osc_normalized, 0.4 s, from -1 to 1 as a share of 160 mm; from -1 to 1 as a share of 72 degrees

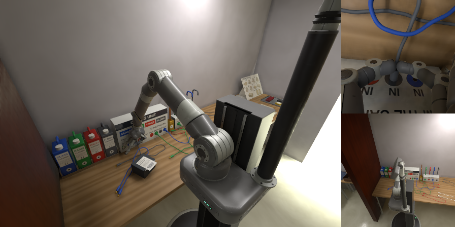R 135 -646 50, 9 -15 -98, 99 14 7, 0, tips 0 -15 160, 30 106 171, 0 8 161, -30 96 176. Base. Camera 448 278 841, -50 -72 -48, -82 58 -1

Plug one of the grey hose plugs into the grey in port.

[0.002, 0.003, 0.009, 0.000, 0.000, 0.000, 0.46, 0.000, -0.194, 0.047, 0.000, 0.056, -0.037, 0.000, 0.258, 0.076, 0.000, 0.140, -0.094, 0.000, 0.000, 0.000]
